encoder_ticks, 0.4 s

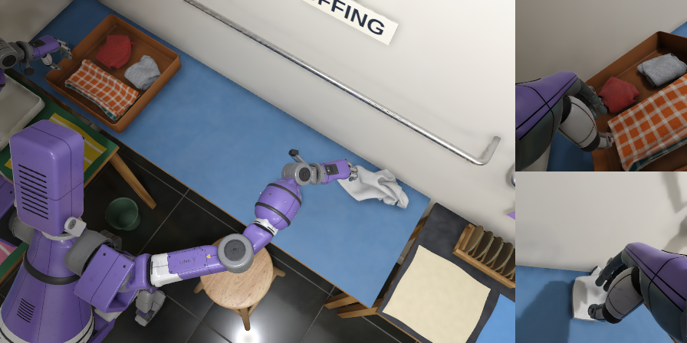R joints 133 57 -96 55 43 -53 64, 713 -590 852, 25 -28 -93, 63 -68 38, 30, tips 15 24 124, 21 70 125, 4 70 125, -12 70 122. L joints 125 78 -63 95 83 -69 12, 584 416 928, 14 -2 -99, -99 9 -14, 30, tips 15 -24 124, 21 -70 125, 4 -69 125, -13 -70 122. Torso joints 217. Base. Camera 156 -570 2126, 31 16 -93, 49 -87 1
3564,2694,950,2677,2537,1449,2774,30,15,24,124,21,70,125,4,70,125,-12,70,122,3472,2940,1329,3133,2989,1265,2184,30,15,-24,124,21,-70,125,4,-69,125,-13,-70,122,217,0,0,2048

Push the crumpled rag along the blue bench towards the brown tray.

3516,2629,963,2525,2569,1531,2736,30,15,24,124,21,70,125,4,70,125,-12,70,122,3472,2940,1329,3133,2989,1265,2184,31,15,-24,124,21,-70,125,4,-69,125,-13,-70,122,217,0,0,2048
